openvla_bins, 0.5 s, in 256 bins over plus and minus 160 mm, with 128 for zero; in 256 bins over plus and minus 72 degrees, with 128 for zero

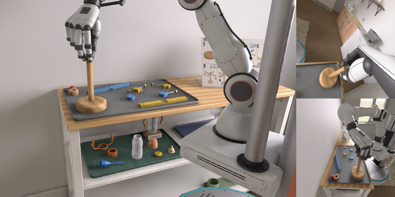R -232 -170 958, -6 92 37, -23 35 -91, 17, tips 22 47 177, 35 85 180, 9 86 179, -14 57 94, -30 56 84. Camera 431, 4 -93 -36

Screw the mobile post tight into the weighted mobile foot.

127 126 128 128 125 127 0 129 137 124 127 123 126 127 122 126 129 128 123 129 129 124
